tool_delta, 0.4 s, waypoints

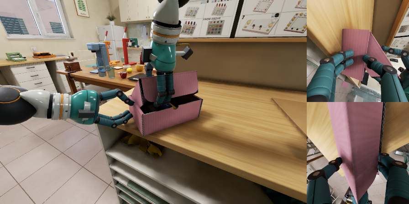R 3 135 322, -13 94 31, 40 34 -85, 71, tips 0 -46 146, 12 42 148, -12 43 148. L -80 186 306, 77 35 53, 29 -94 20, 21, tips 0 20 146, 12 -18 147, -12 -18 147. Base. Head -13 28. Camera 1067, 0 47 88, 100 0 0

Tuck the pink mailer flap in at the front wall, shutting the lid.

R500505503497500500478t500524496i500489498m500489498 L500495502502500500484t500493499i500500500m500500500 B500500500 E500500
